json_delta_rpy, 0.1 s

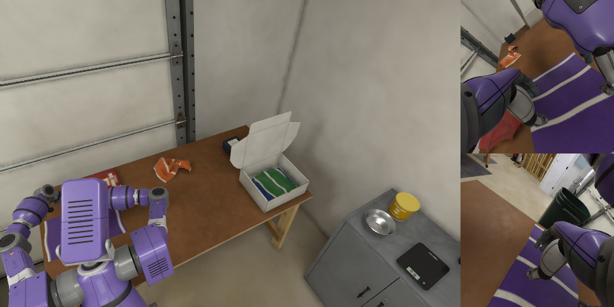R 467 48 86, 0 0 -100, 0 100 0, 50, tips 15 14 124, 21 79 125, 4 79 125, -12 79 122. L 613 43 86, 0 0 -100, 0 100 0, 50, tips 15 -15 125, 21 -79 125, 4 -79 125, -13 -80 122. Base. Camera -457 -133 1390, 58 -41 -70, -51 -86 8

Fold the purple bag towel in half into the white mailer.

{"right": {"position": {"x": 2.5, "y": 6.0, "z": -16.6}}, "left": {"position": {"x": 2.7, "y": 5.9, "z": -16.5}}}
